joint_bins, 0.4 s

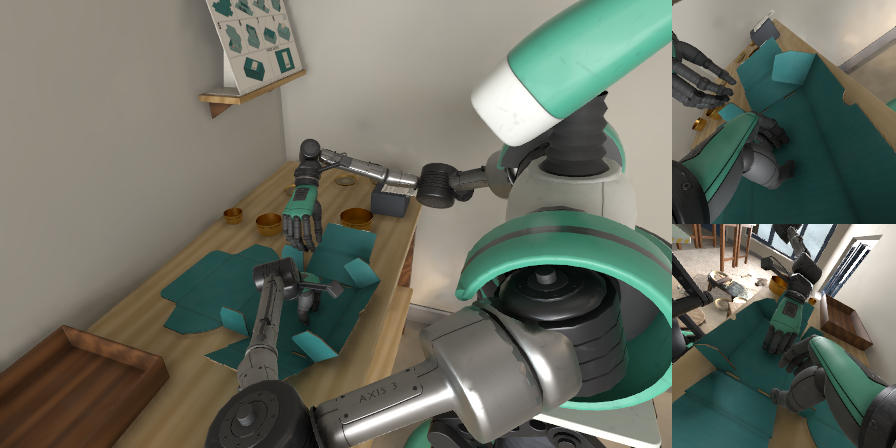R joints 61 27 -36 73 90 -100 -57, 515 -119 107, -24 7 -97, -7 99 9, 34, tips 15 23 125, 21 71 125, 4 72 125, -12 72 122, -28 73 109. L joints 75 43 -86 103 85 -47 -25, 457 19 16, 1 -1 -100, -18 98 -2, 28, tips 15 -29 122, 21 -72 124, 4 -72 125, -12 -76 122, -28 -78 110. Torso joints 217. Base. Camera 126 541 628, 38 -76 -52, -90 -44 -1

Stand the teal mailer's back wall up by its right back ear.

154 112 120 90 99 151 86 90 128 128 128 128 128 128 128 128 128 128 128 128 128 128 128 128 128 128 128 128 128 128 108 128 128 128 128 128 128 128 128 128 128 128 128 128 128 128 128 128 128 128
